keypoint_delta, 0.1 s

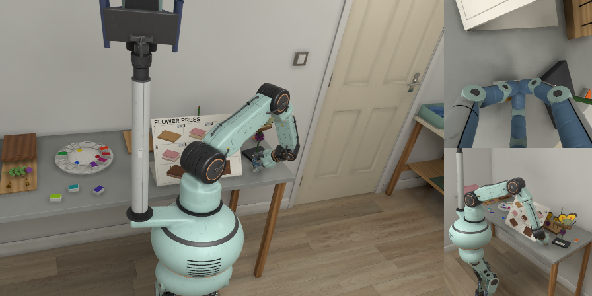R 300 1081 1578, -47 73 50, 38 -35 86, 0, tips 0 -7 144, 6 4 146, -7 5 145. Base. Camera 1113, 7 54 84, 99 -12 0

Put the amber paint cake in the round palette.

R509502493t500499500i496497498m503498498 B500500500
